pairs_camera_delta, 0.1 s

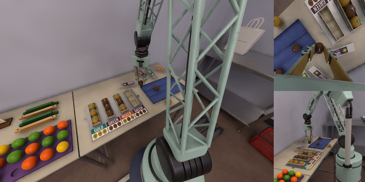R 36 -89 803, 1 69 73, -97 -17 18, 41. Base. Head -30 46. Camera 1493, 0 -69 -72

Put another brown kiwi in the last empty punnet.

position x=-23 y=+8 z=-8 rotation rx=-0.5 ry=-7.0 rz=-5.8 grip=-3
